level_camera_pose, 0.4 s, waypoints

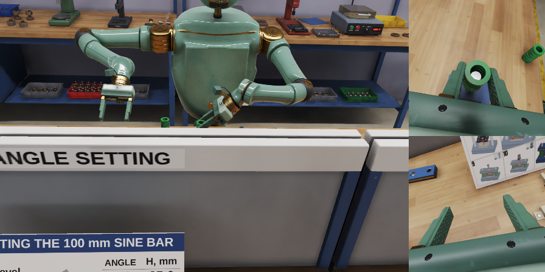R -297 637 1129, -4 59 -81, -100 0 5, 80. L 14 666 1145, -77 64 -4, -5 0 100, 35. Base. Camera 806, 2 53 85, 100 -4 0
R426659532496559419400500505080 L504667536423564496495500600035 B500500500

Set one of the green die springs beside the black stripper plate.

L504678536423564496495501600025
